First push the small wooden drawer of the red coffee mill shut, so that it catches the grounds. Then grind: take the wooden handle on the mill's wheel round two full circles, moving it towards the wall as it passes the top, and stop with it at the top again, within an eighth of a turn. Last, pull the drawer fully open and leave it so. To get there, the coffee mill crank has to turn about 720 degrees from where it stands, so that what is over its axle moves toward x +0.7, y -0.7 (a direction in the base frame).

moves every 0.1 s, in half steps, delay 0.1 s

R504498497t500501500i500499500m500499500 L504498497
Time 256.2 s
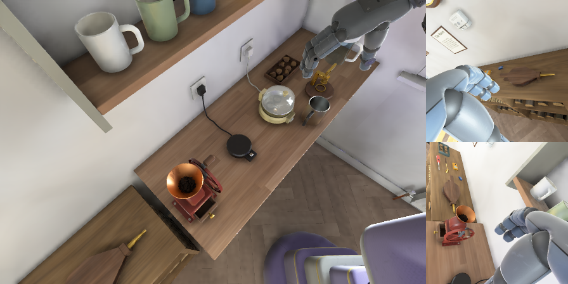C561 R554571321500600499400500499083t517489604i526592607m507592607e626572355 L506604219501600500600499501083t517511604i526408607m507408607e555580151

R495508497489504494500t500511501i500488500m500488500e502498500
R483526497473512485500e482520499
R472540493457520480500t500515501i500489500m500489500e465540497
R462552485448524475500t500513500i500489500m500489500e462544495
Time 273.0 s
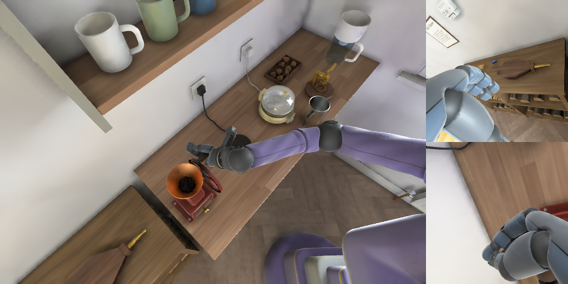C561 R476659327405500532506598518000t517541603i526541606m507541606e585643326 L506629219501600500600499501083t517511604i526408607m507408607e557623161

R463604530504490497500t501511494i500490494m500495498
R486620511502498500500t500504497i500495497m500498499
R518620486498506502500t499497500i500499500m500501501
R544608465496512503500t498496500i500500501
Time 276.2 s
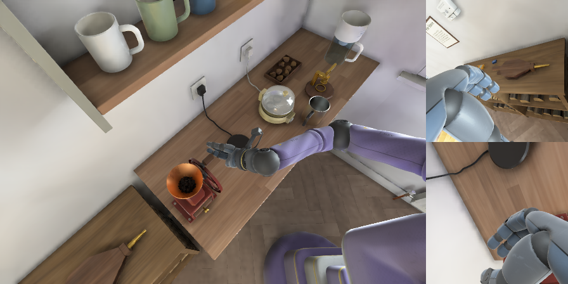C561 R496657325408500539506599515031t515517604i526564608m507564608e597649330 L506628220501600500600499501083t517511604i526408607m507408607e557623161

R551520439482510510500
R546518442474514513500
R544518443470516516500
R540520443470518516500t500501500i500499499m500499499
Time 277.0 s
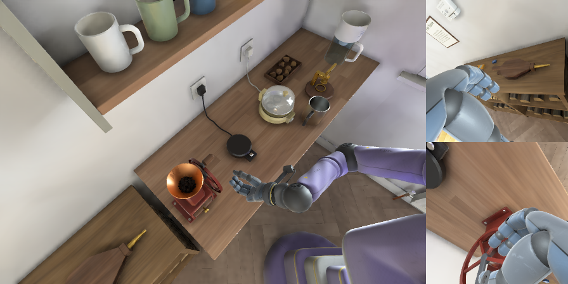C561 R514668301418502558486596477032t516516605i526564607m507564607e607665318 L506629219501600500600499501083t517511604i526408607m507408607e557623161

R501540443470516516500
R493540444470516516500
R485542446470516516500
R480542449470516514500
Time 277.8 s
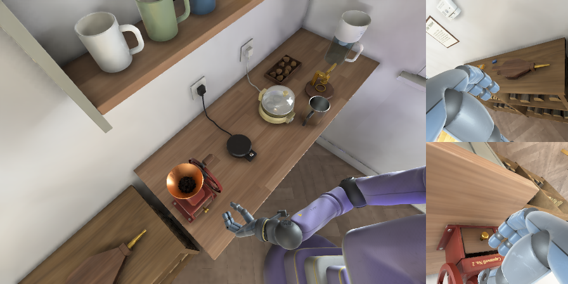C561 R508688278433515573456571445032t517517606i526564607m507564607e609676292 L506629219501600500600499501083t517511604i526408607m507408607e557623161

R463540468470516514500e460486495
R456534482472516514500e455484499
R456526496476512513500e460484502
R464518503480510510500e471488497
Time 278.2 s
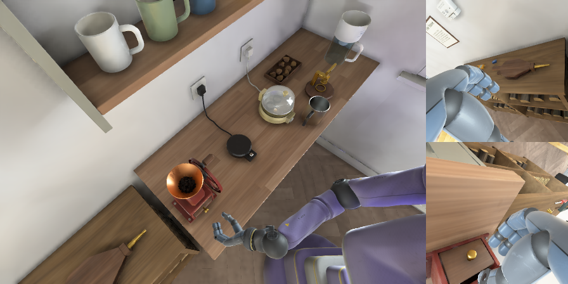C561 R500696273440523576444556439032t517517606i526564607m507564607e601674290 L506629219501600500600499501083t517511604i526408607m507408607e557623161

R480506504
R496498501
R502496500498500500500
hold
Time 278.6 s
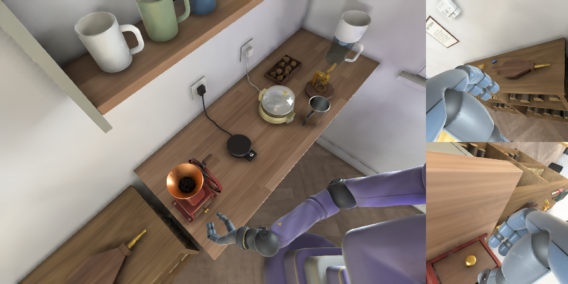C561 R495699273442527577439547437032t517517606i526564607m507564607e597672290 L506629219501600500600499501083t517511604i526408607m507408607e557623161

R502500502t500502500i500499500
R492510512t500501500m500499500
R480522524
R473524530i500499500m500499500
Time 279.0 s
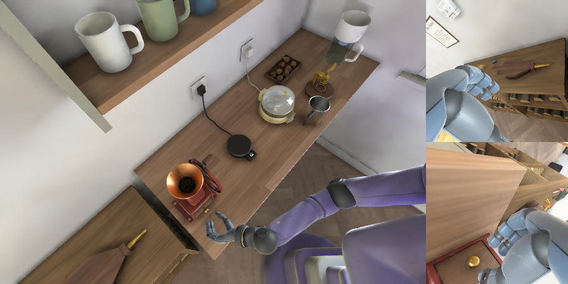C561 R494700274442528577438547437030t517518606i526564607m507564607e597672290 L506629219501600500600499501083t517511604i526408607m507408607e557623161

R474522532
R479514529
R484508523
R492502512
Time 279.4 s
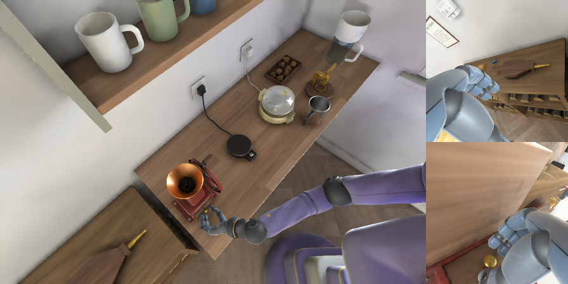C561 R488706281442528577439547436029t517518606i526563606m507563606e593670291 L506629219501600500600499501083t517511604i526408607m507408607e557623161

hold
R502496500
Rt500506500i500495500m500495500
hold
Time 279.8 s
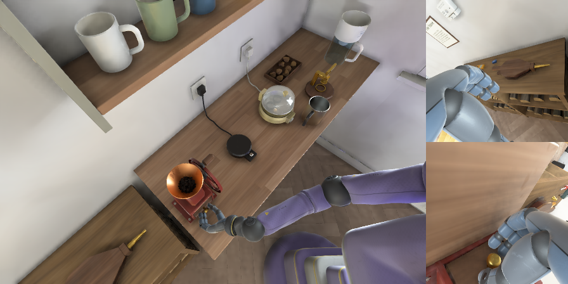C561 R487706283442528577439547436029t517518606i526562607m507562607e593669292 L506629219501600500600499501083t517511604i526408607m507408607e557623161

Rt500506500i500495500m500495500
Rt500505500i500495500m500495500
Rt500501499i500495500m500495500
Ri500495500m500495500
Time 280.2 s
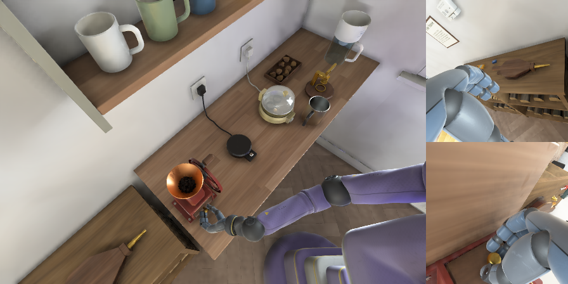C561 R487706283442528577439547436016t517524606i526555607m507555607e592669292 L506629219501600500600499501083t517511604i526408607m507408607e557623161

Ri500495500m500495500
Ri500495500m500495500
Rt499500500i500495500m500495500
Ri500501500m500495500
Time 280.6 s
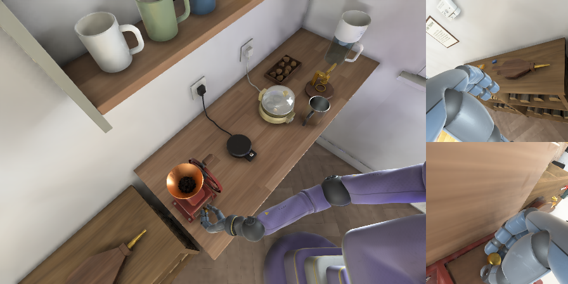C561 R487706283442528577439547436012t517523605i526550607m507550607e592669292 L506629219501600500600499501083t517511604i526408607m507408607e557623161

Rt500501500i500499499m500499499
Rt501516496i500490495m500495497
Rt503530488i500481489m500489494
Rt505537481i500475484m500486493
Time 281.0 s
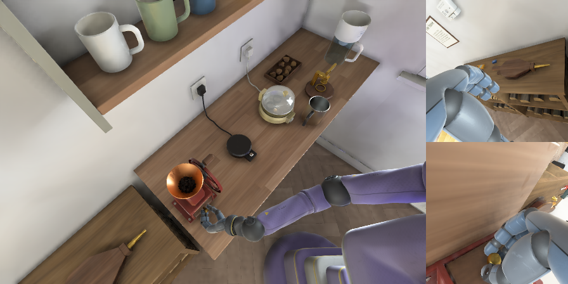C561 R487706283442528577439547437008t517525605i526548606m507548606e592669292 L506629219501600500600499501083t517511604i526408607m507408607e557623161

R505494493t505532485i500479487m500488494
R515494483t506534482i500477485m500487493
R528494468
R540496456
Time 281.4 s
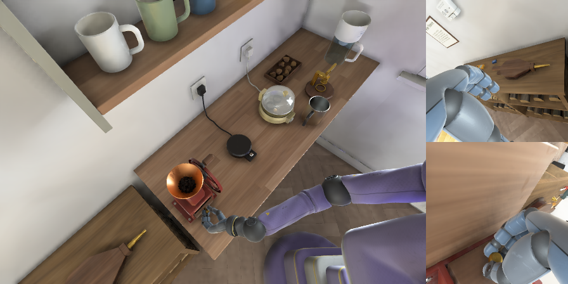C561 R488706282442528577439547436005t516527605i526547606m507547606e593670292 L506629220501600500600499501083t517511604i526408607m507408607e557623161

R547496450
R547496450e521510492
R544496453e512506500
R535496461e509504496
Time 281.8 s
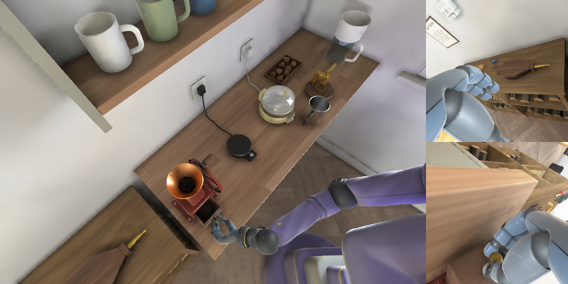C561 R496706274442528577439547436004t516527605i526547606m507547606e599673290 L506628219501600500600499501083t517511604i526408607m507408607e557623160

R526496468e509506492
R518496478
hold
hold
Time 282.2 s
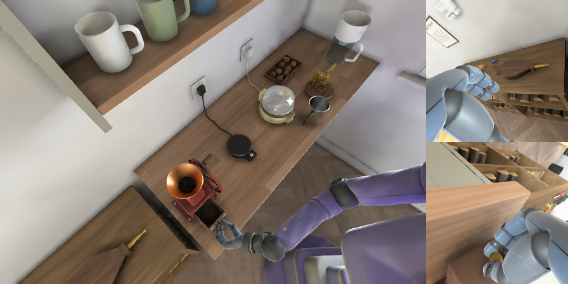C561 R500706270442527577438547437005t516527605i526547606m507547606e601674290 L505629220501600500600499501083t517511604i526408607m507408607e557623161

hold
R510498486t505526489i500481489m500490495
Rt501509497i500493497m500496498
R516496479t500499500i500501500m500501500
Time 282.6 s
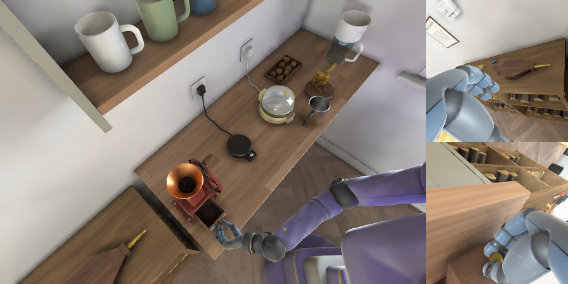C561 R500706270442527577438547437005t516527605i526548606m507548606e601674290 L506629219501600500600499501083t517511604i526408607m507408607e557623160

R526492468t500497500i500503500m500503500
R537482458t500495500i500503499m500503499
R538470464t500485500i500516499m500516499e508502498
R528448474t500476501i500527500m500526500e492494512
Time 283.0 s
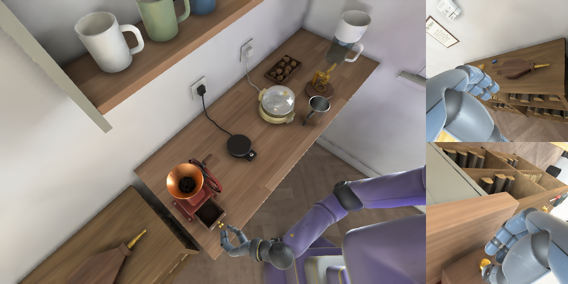C561 R506703264442528576439547436014t516522605i526552607m507552607e603675289 L506628219501600500600499501083t517511604i526408607m507408607e557623160

R519430482t501481501i500523500m500522500e486492511
R514424487t501490500m500514500
R512428489
R511440492m500502500
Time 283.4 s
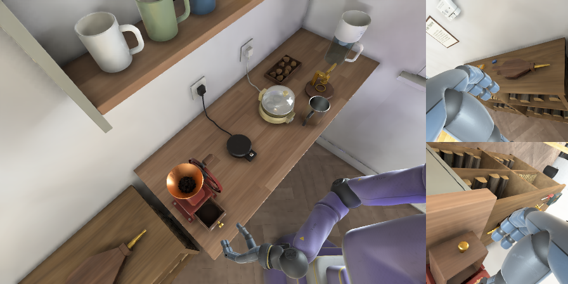C561 R509689260442528577438547436060t517502606i526578607m507578607e602674291 L506629219501600500600499501083t517511604i526408607m507408607e557623161

R509452492
R505472495
R504490497
hold
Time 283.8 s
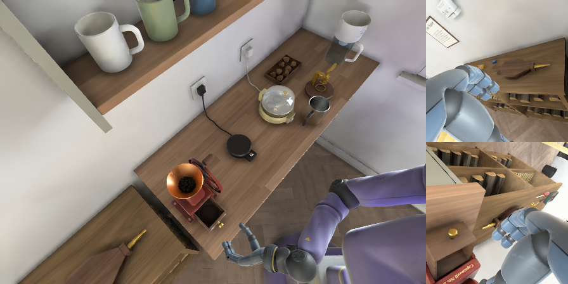C561 R511681259442528577438547436061t517502606i526578607m507578607e600673290 L506629219501600500600499501083t517511604i526408607m507408607e557623161

hold
R502498500
hold
hold
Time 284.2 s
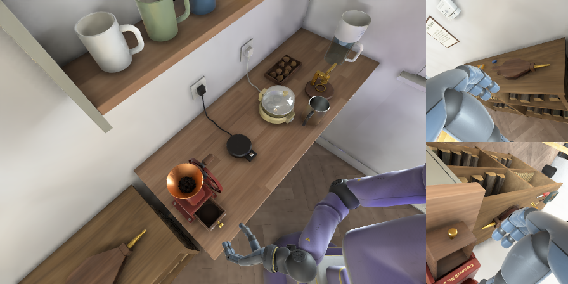C561 R511681259442528577438547437061t517502606i526578607m507578607e600673290 L506629219501600500600499501083t517511604i526408607m507408607e557623161

hold
hold
hold
hold
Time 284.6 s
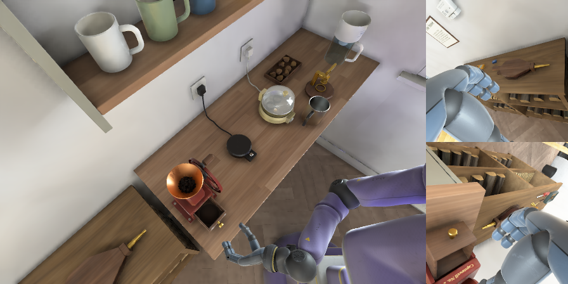C561 R511681259442528577438547437061t517502606i526578607m507578607e600673290 L506629219501600500600499501083t517511604i526408607m507408607e557623161

hold
hold
hold
hold
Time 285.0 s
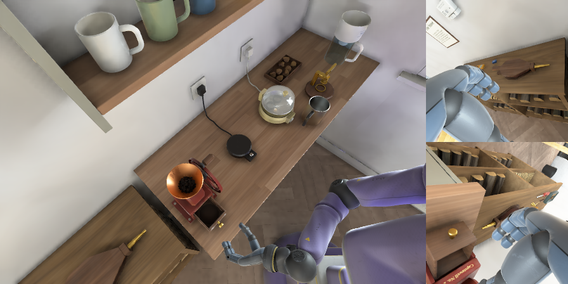C561 R511681259442528577438547437061t517502606i526578607m507578607e600673290 L506629219501600500600499501083t517511604i526408607m507408607e557623161

hold
hold
hold
hold
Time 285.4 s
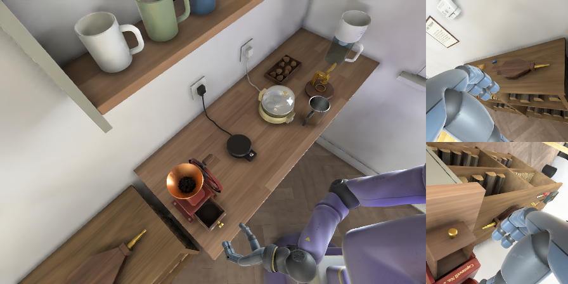C561 R511681259442528577438547437061t517502606i526578607m507578607e600673290 L506629219501600500600499501083t517511604i526408607m507408607e557623161

done
